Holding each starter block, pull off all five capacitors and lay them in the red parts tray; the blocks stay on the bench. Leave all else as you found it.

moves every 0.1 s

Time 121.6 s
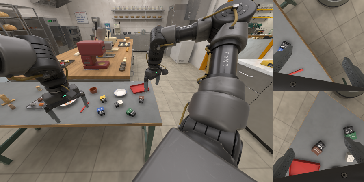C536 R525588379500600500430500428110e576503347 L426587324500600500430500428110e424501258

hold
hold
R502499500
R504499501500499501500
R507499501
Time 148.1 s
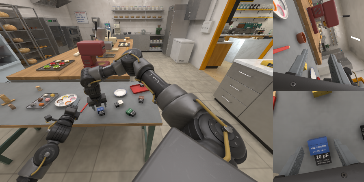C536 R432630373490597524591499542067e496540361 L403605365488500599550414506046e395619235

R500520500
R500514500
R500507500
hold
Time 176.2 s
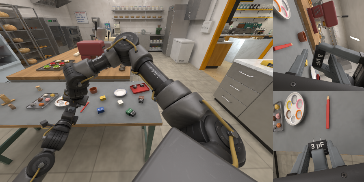C536 R404605358450579535586550511037e491523353 L404605357488500599550413506046e393621229

R499499513
R499500526
R508502540500499498500
R520503549500498496500e522503515
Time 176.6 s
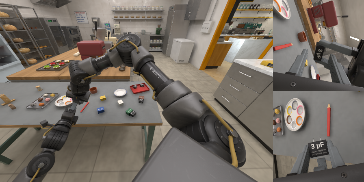C536 R405606368451580534587549512037e495525356 L404605357488500599550413506046e393621229

R536504548501497495500e533502519
R548504541502497494500e542506522 L501499501
R555505537502497493500 L500499507
R555505535502497493500 L499499514
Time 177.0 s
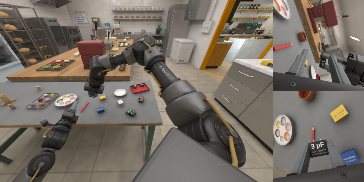C536 R423607386456583534590541516037e511527364 L404605358488500599550414506046e393620230

R555505536501497493500e545509516 L498500518
R555506536501497493500 L498500516
R554506536502497493500 L499500510
R555505536502497493500e541512508
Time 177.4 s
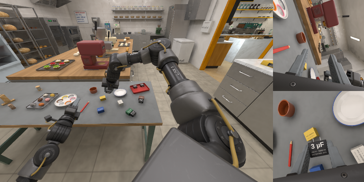C536 R447610402463587534593531522037e530530369 L403605365488500599550413506046e395618235

R554504535502497493500
R555506535502497493500
R555505536502497493500e535511502
R555505536502497493500
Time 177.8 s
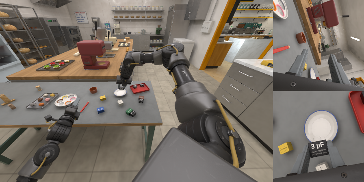C536 R468612415470589534594522526037e547536371 L403605365488500599550413506046e395618235

R555506535501497493500
R555505536502497493500
R554505536502497493500
R554506536502498493500
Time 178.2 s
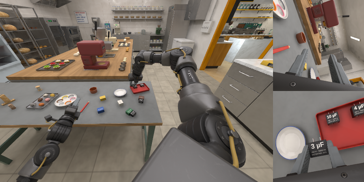C536 R494615432478591535594511532037e557539371 L403605365488500599550413506046e395618235

R552510535502498493500
R548514533502497493500e505516502
R537515527502498495500e503517502
R526515519501499497500
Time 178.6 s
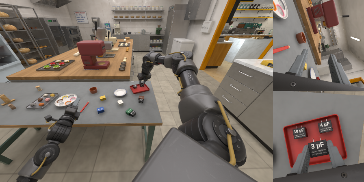C536 R514620446485592536593502535037e559544371 L403605365488500599550414506046e395618235

R512508510
R503502503501500499500 L499499499
hold
hold
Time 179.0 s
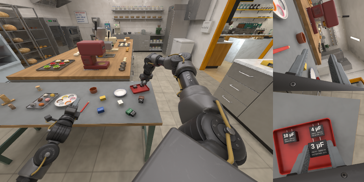C536 R518623449486592537593500536037e559546372 L403605365488500599550413506046e395618235

hold
hold
R501509498
R502518497500501500500
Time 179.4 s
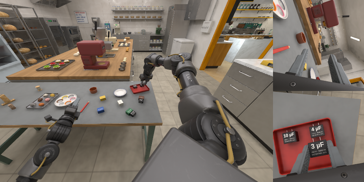C536 R518624449486592537593500536037e559547372 L403605365488500599550413506046e395618235

R502521499
R501519500
R500515500
R500511499
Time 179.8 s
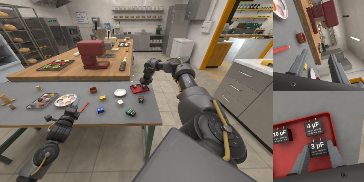C536 R518632448487592537594500535037e559551372 L403605365488500599550413506046e395618235

R500505499
hold
hold
R500500500500500500510
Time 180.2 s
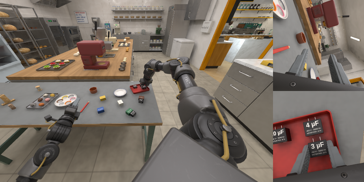C536 R518634448486592537594500535037e559551372 L403605365488500599550413506046e395618235

R500500500500500500507
hold
hold
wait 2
R500486499
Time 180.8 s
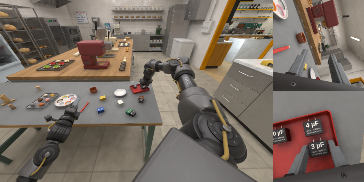C536 R518634448486592537594500535044e559552372 L403605365488500599550413506046e395618235

R498473497500499500500
R493463484499496499500
R488462469498492498500
R482475454498490498500
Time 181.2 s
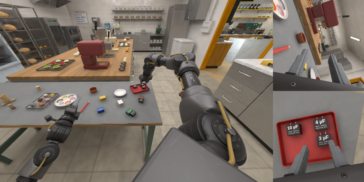C536 R515620442485592535591499541044e563545370 L403605365488500599550413506046e395618235

R477493443497489498523
R475503439497488498500e515497495
R475505438497488498500e508496497
R475505437496488498500
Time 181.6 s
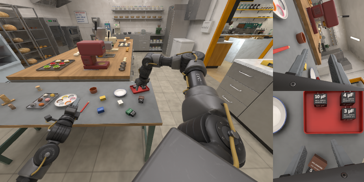C536 R505619417482594530583498555061e570543368 L403605365488500599550414506046e395618235

R474505436496488498500
R474505437496488498500
R475505438497488498500e486494503
R476505438497488499500e481491503 L500500500
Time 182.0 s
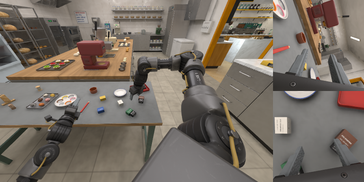C536 R495621391481595523573498569067e566541369 L403605365488500599550413506046e395618235

R477504441496489499500
R481504451497491498500
R487504465498494499500
R492502481498497500500
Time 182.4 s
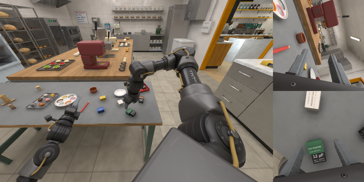C536 R487622371480596518563499578067e557538371 L403605365488500599550413506046e395618235

hold
R500500499
hold
R500502500
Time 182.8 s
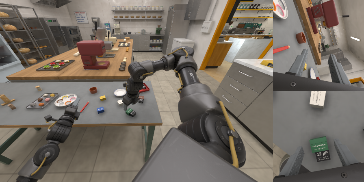C536 R486622369480597516562500578067e556538371 L403605365488500599550413506046e395618235

R500509499
R501516499500501500500
R501522499
R500523499
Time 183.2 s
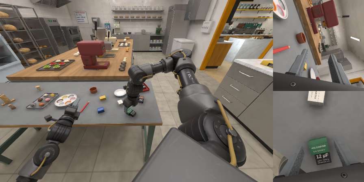C536 R486629369480597516563500578067e555542372 L403605365488500599550413506046e395618235

R501519499
R501514499
R501508499
hold
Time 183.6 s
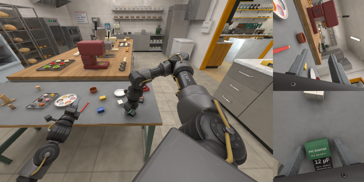C536 R486635369480597516563500578067e555546372 L403605365488500599550413506046e395618235

hold
R499499500500500500460
R499499500500500500460
R500500500500500500460
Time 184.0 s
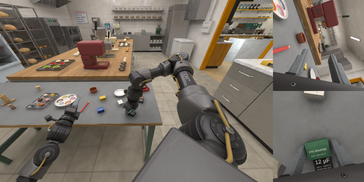C536 R486635369480597516563500578048e555546372 L403605365488500599550413506046e395618235

R500500500500500500460
R500500500500500500490
R500500500500500500490
R500500500500500500490
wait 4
R500488499
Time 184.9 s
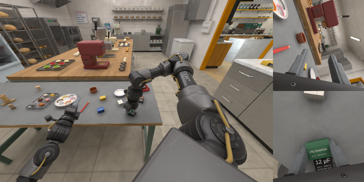C536 R486635369480597516563500578044e555546372 L403605365488500599550413506046e395618235

R499475500500501500500e502483497
R491462501499505503500e502478496
R480456503497509505500e497477496
R463462507495512507500e483481498
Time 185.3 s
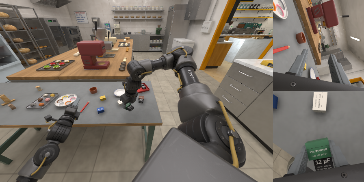C536 R482620369477596516568504573044e555538371 L403604365488500599550414505046e395618235

R449476511495513508500e469487500
R441486512495513508500
R439490512496514509500
R440491513496514509500
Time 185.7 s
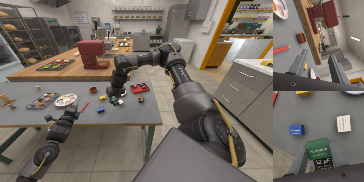C536 R456612375468594514581520555044e540534371 L403605365488500599550413506046e395618235

R439492513496514510500
R440493513496514510500
R439493513496514509500e457503493
R439492514496514509500e456504491
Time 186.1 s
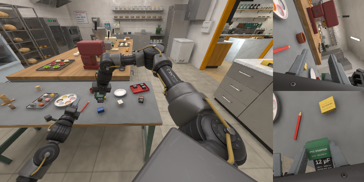C536 R429609381459590515587534535044e521535369 L403605365488500599550414506046e395618235

R439491513496514509500e454505488
R440492510496514509500
R443493505496513509500
R458494489497511508500
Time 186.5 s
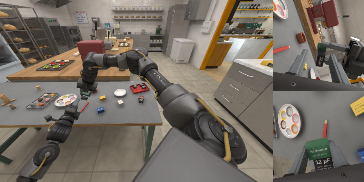C536 R405606384451585518587547516044e501538363 L403605365488500599550413506046e395618235

R477496473498508506500
R492497470
R500499478500501501500
R501500489
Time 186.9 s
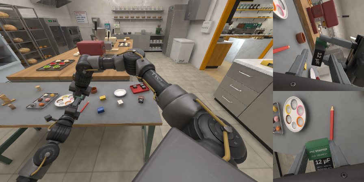C536 R401605374449583520586550510044e497539362 L403604365488500599550414505046e395618235

hold
hold
hold
R501499499 L501499500500500500460
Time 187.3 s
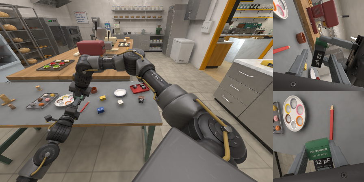C536 R401605373449584520586550510044e497539362 L403605365488500599550413506046e395618235

L500500500500500500460
L500500500500500500460
L500500499500500500470
hold
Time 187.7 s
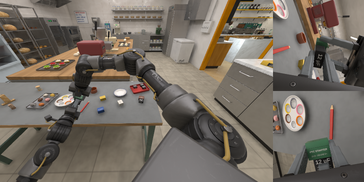C536 R401605373449584520586550511044e497539362 L403605365488500599550413506019e395618235

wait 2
L501499497
L501499495
L501499491
L502499488
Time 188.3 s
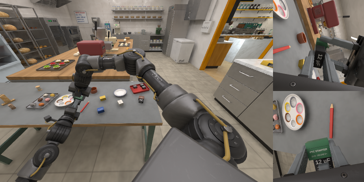C536 R401605372449584519586550511044e497539362 L403605364488500599550413506019e395619234

L503499485
L503500484
L503500484
L501500488
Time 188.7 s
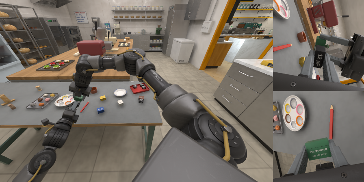C536 R401605373449584520586550510044e497539362 L404605358488500599550413506019e393620230

hold
hold
hold
hold
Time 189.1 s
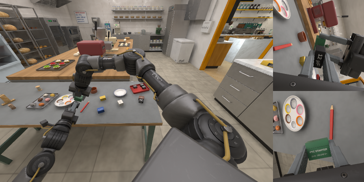C536 R401605373449584520586550510044e497539362 L404605357488500599550413506019e393621229

R505501510500499499500
R514502518501497498500
R534505513503492495500
R553506501505488492500e540491515
